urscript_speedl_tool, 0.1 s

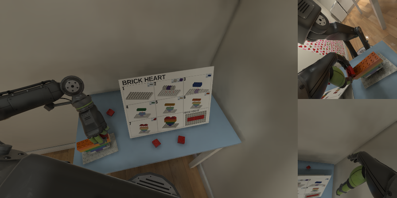R 249 102 442, 0 100 -1, 25 1 97, 96, tips 15 -12 123, 21 106 124, 4 106 125, -13 107 122, -28 104 102. L -192 521 206, 18 98 7, -36 0 93, 27, tips 15 -25 124, 24 -68 125, 7 -67 125, -10 -42 56, -22 -42 51. Base. Camera 652, 0 80 60, 100 0 0

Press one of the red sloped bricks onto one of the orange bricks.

speedl(in_tool([0.000, 0.000, 0.000, 0.00, 0.00, 0.00]), a=5) # right
rq_move(0) # right
set_thumb([0.000, 0.000, 0.000]) # right
set_index([0.000, 0.000, 0.000]) # right
set_middle([0.000, 0.000, 0.000]) # right
set_ring([0.000, 0.000, 0.000]) # right
set_little([0.000, 0.000, 0.000]) # right
speedl(in_tool([0.007, 0.004, 0.002, 0.02, -0.04, 0.04]), a=5) # left
rq_move(222) # left
set_thumb([0.000, 0.000, 0.000]) # left
set_index([0.000, 0.000, 0.000]) # left
set_middle([0.000, 0.000, 0.000]) # left
set_ring([0.000, 0.000, 0.000]) # left
set_little([0.000, 0.000, 0.000]) # left
set_base([0.000, 0.000, 0.00])
